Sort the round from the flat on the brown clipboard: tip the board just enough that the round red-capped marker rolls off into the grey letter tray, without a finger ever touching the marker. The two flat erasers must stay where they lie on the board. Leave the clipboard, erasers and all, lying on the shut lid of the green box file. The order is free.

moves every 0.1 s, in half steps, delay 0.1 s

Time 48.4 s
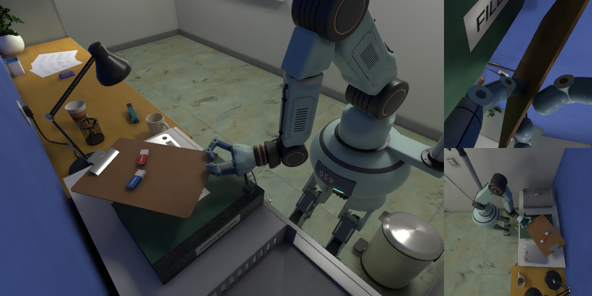C541 R479629378402518492481402506015t500503644i517513609m484515609e546531379

R486504565500466504500
R496506560500464504500
R504508554500462504500
R512510548500462504500
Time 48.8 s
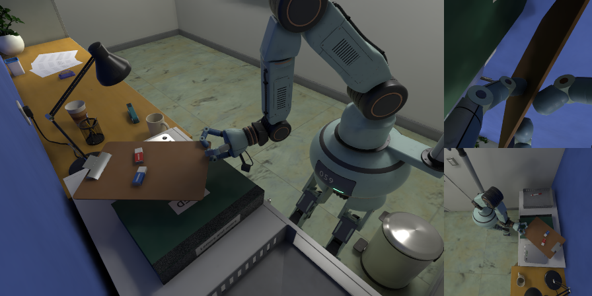C541 R477630391407518468481402501015t500503644i517513609m484515609e537532401

R520512545500462504500
R527512537500462502500
R529514533500462502500
R531516527500464504500
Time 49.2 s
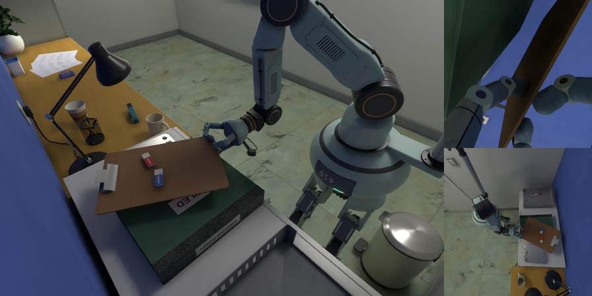C541 R483633400420518444481402495015t500503643i517513609m484515609e534535422

R533514523498464504500
R533514519498466502500
R533514515498468502500
R530512511498472502500
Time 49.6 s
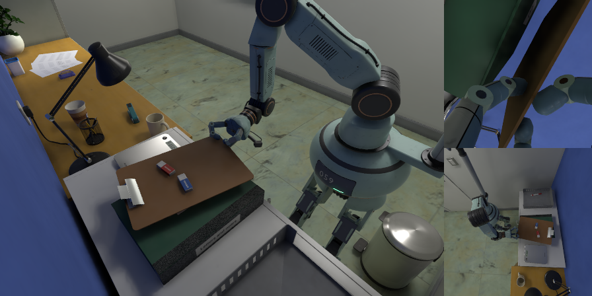C541 R491637405436518425483402491015t500503643i517513609m484515609e534539436

R528508509498476502500
R522506505498480502500
R518504503498486502500
R508500502498492502500
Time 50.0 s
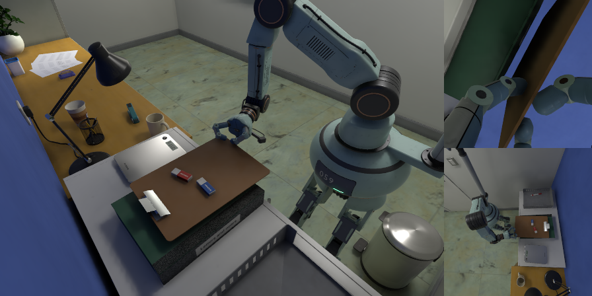C541 R497639406450518415485402488015t500503643i517513609m484515609e534542442

hold
R500500500496500500500
hold
R500498500496500502500
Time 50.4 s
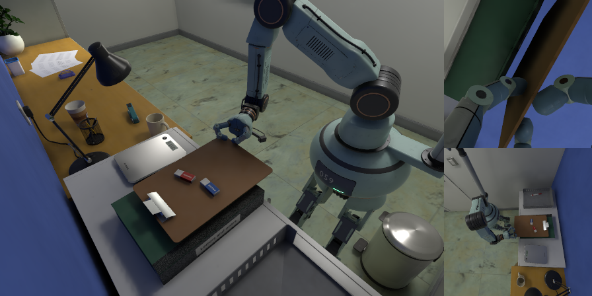C541 R497639406452519414485402488015t500503643i517513609m484515609e534542443

R500498500496500502500
hold
R500506500496500502500
R500512498
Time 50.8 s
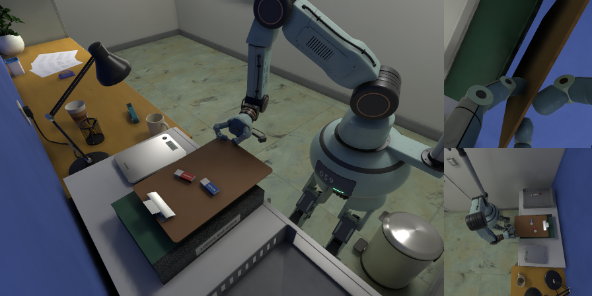C541 R497639406452518414485402488015t500503644i517513609m484515609e534542443

R500518498500500500500
R500520500504500498500
R502520502510498496500
R502516502518498495500
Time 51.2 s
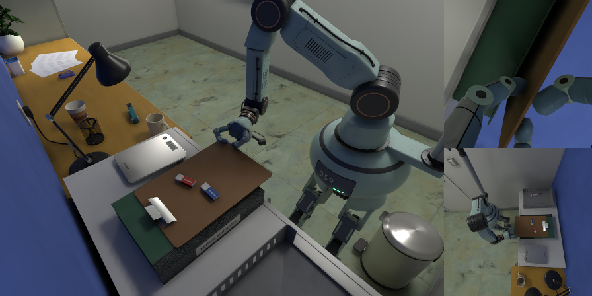C541 R497643406452522415483403485015t500503643i517513609m484514609e533544443

R502512502524498491500
R502508502528498489500
R502506502530498489500
R500504502530496489500
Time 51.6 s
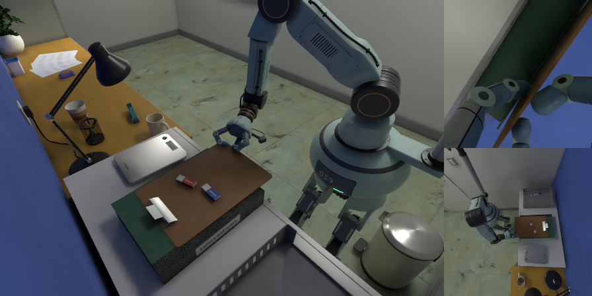C541 R498647407456542420476409466016t500508641i517512608m484512607e536537439

R500502502528498489500
R500502502522498491500t500511490
R500500500512498496500i500498501
R500500500
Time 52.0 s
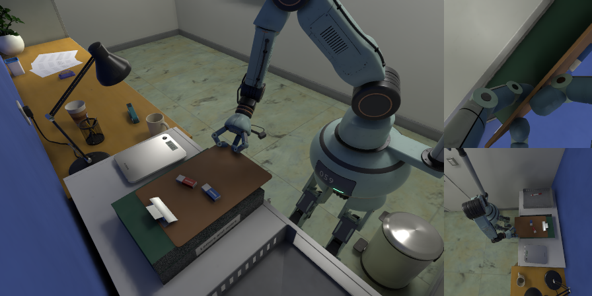C541 R498648407461559429470420448018t500512638i517511607m484511607e542529431

R500500500500500500500m499499502
hold
R500498500500500500500
hold
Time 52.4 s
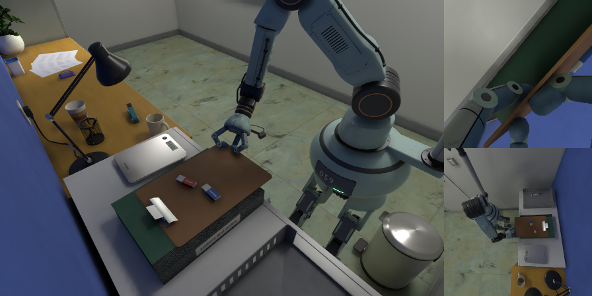C541 R498648407462560430470420448018t500512638i517510607m484510607e542528430

R500500500502500500500t500490508i500499501m499499501
Rt500488509
Rt500488509m499499501
Rt500493505
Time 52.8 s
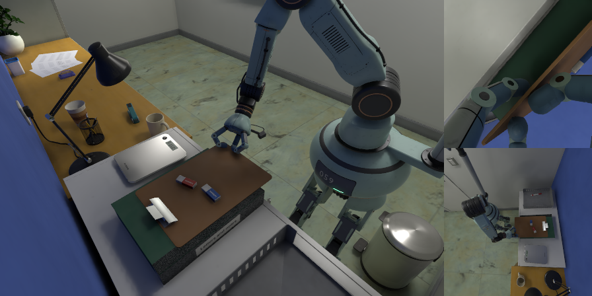C541 R498648407462561431470421447012t500503645i517510608m483509608e543528430

R502500502t500498501
R506498508m500501500
R509494518t500501499
R517494533
